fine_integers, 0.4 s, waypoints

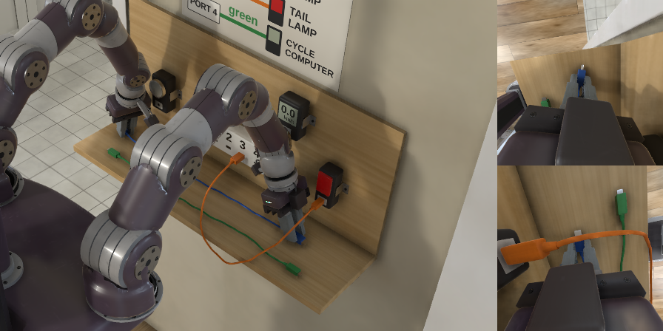R 513 -221 17, 4 -33 -94, -100 4 -5, 17. L 505 299 16, 9 27 -96, 95 -32 0, 13. Base. Camera -520 -880 1225, 60 47 -65, 65 -76 6
51285,-22124,1658,20098,-21035,3992,1712,50548,29882,1554,-23962,-17222,-3554,1298,0,0,0

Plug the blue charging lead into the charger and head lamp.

49696,-19828,5560,22033,-19364,4383,0,49118,30077,5385,-25246,-15563,-3737,0,-15,7,3
